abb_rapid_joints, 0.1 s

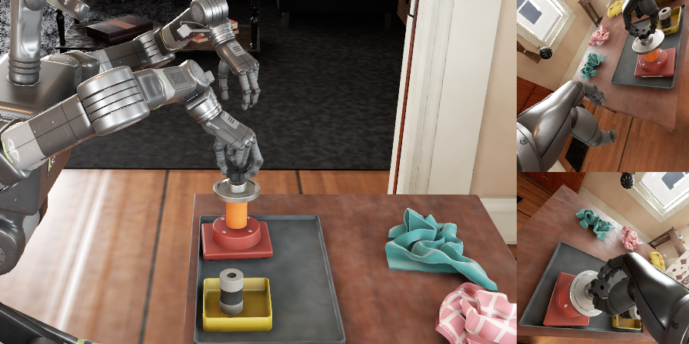R joints 135 22 -111 110 -98 75 -83, 499 -45 191, 0 0 -100, 99 -16 0, 33, tips 13 22 124, 23 71 125, 6 71 125, -10 43 56, -22 42 51. L joints 91 60 -49 110 91 -87 10, 478 234 240, 0 0 -100, -77 64 0, 56, tips 15 -11 125, 23 -82 126, 6 -82 125, -10 -40 66, -22 -39 59. Torso joints 189. Base. Camera 591 -1507 945, -3 89 -46, 100 4 2
T_ROB_R: MoveAbsJ [134.7,22.0,-111.0,109.6,-98.2,75.5,-83.3], vmax, fine, tool0;
T_ROB_R: g_MoveTo 33.5;
T_ROB_R: Set_thumb [13.1,22.4,124.1];
T_ROB_R: Set_index [23.5,70.9,125.3];
T_ROB_R: Set_middle [6.1,70.7,125.0];
T_ROB_R: Set_ring [-9.9,42.7,55.9];
T_ROB_R: Set_little [-21.8,41.8,51.0];
T_ROB_L: MoveAbsJ [90.8,59.5,-49.3,110.3,91.1,-86.6,10.0], vmax, fine, tool0;
T_ROB_L: g_MoveTo 56.3;
T_ROB_L: Set_thumb [15.4,-10.9,124.6];
T_ROB_L: Set_index [23.3,-82.1,125.6];
T_ROB_L: Set_middle [6.4,-82.3,125.4];
T_ROB_L: Set_ring [-9.9,-39.9,66.2];
T_ROB_L: Set_little [-21.6,-39.2,59.3];
Set_torso [188.9];
Set_base [0.0,0.0,0.0];

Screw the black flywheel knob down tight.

T_ROB_R: MoveAbsJ [135.5,10.7,-113.2,99.2,-87.6,90.7,-58.7], vmax, fine, tool0;
T_ROB_R: g_MoveTo 18.5;
T_ROB_R: Set_thumb [16.0,39.2,120.1];
T_ROB_R: Set_index [22.5,64.6,124.0];
T_ROB_R: Set_middle [6.0,62.7,122.3];
T_ROB_R: Set_ring [-10.0,43.0,55.7];
T_ROB_R: Set_little [-21.4,41.8,51.0];
T_ROB_L: g_MoveTo 56.6;
T_ROB_L: Set_thumb [15.4,-11.0,124.6];
T_ROB_L: Set_index [23.4,-82.1,125.7];
T_ROB_L: Set_middle [6.3,-82.9,125.3];
T_ROB_L: Set_ring [-9.9,-39.8,66.2];
T_ROB_L: Set_little [-20.8,-38.8,59.4];
Set_base [-0.1,0.0,0.0];
